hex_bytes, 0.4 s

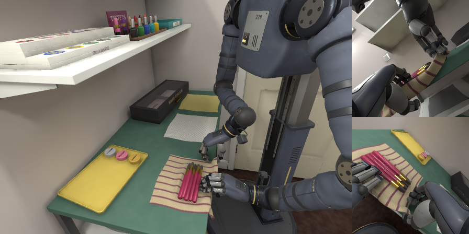R 118 536 573, 0 100 0, -99 0 17, 29, tips 15 24 125, 21 69 125, 4 69 125, -13 69 122, -27 71 109. L 87 574 462, -79 58 23, 55 82 -17, 46, tips 15 -16 124, 21 -77 125, 4 -77 125, -13 -78 121, -27 -79 110. Base. Camera 1021, -3 50 87, 100 6 0

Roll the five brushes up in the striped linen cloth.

7517F56C48008017F1B07800800800800800800800800800800800800800800800800800800800800800869800800800800800800800800800800800800800800800800800800
